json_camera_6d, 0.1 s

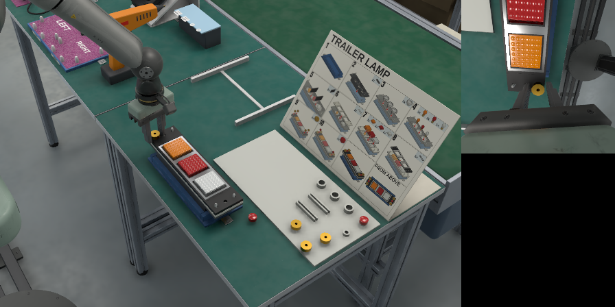R -197 -51 1487, -1 71 70, -72 48 -49, 33. Base. Camera 1089, 1 -71 -70
{"arm": {"position": [-0.197, -0.051, 1.487], "rotation": [0.691, 0.513, -0.510, -0.723, 0.483, -0.494], "gripper": 0.033}, "base": [0.000, 0.000, 0.000]}

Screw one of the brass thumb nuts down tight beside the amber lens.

{"arm": {"position": [-0.197, -0.051, 1.487], "rotation": [0.944, 0.237, -0.229, -0.329, 0.664, -0.672], "gripper": 0.033}, "base": [0.000, 0.000, 0.000]}
